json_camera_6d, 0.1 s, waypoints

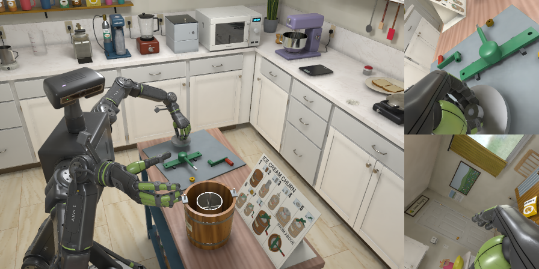R -71 83 782, 96 -24 12, 24 56 -79, 96, tips 15 -12 123, 21 106 124, 4 106 125, -13 107 122, -28 104 102. L -124 14 1961, -1 84 54, -66 -41 63, 19, tips 15 -31 124, 22 -64 125, 3 -66 125, -13 -58 122, -28 -61 109. Base. Camera 1946, 1 -84 -54
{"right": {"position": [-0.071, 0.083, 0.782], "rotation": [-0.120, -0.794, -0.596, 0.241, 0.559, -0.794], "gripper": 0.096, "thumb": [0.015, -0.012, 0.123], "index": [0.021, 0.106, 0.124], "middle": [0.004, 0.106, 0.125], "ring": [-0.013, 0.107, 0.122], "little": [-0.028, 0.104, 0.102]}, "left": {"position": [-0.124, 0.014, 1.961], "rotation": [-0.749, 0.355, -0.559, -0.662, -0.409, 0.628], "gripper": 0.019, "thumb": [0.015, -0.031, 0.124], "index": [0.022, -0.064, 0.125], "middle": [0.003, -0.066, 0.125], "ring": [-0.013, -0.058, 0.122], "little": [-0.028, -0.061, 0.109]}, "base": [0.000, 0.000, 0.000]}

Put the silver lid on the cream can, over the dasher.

{"right": {"position": [-0.072, 0.084, 0.781], "rotation": [-0.121, -0.794, -0.596, 0.241, 0.559, -0.793], "gripper": 0.096, "thumb": [0.015, -0.012, 0.123], "index": [0.021, 0.106, 0.124], "middle": [0.004, 0.106, 0.125], "ring": [-0.013, 0.107, 0.122], "little": [-0.028, 0.104, 0.102]}, "left": {"position": [-0.103, -0.015, 1.895], "rotation": [-0.754, 0.420, -0.504, -0.650, -0.373, 0.662], "gripper": 0.005, "thumb": [0.018, -0.058, 0.112], "index": [0.020, -0.047, 0.119], "middle": [0.004, -0.055, 0.121], "ring": [-0.013, -0.058, 0.122], "little": [-0.028, -0.060, 0.109]}, "base": [0.000, 0.000, 0.000]}
